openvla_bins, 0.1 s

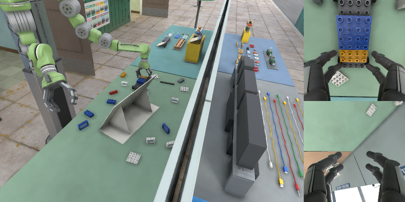R -375 19 804, 42 91 -5, 91 -42 5, 60, tips 18 -38 146, 18 38 147, -18 38 147, -18 -38 147. L -69 -212 1636, -5 79 61, -94 -24 24, 85, tips 18 49 146, 18 -51 147, -18 -40 146, -18 40 146. Base. Camera 880, 5 -79 -61

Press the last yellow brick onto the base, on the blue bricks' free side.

128 128 128 128 128 128 121 128 128 128 128 128 128 128 128 128 128 128 128 128 127 128 128 128 128 157 128 128 128 128 129 128 128 129 128 128 127 128 128 128 128
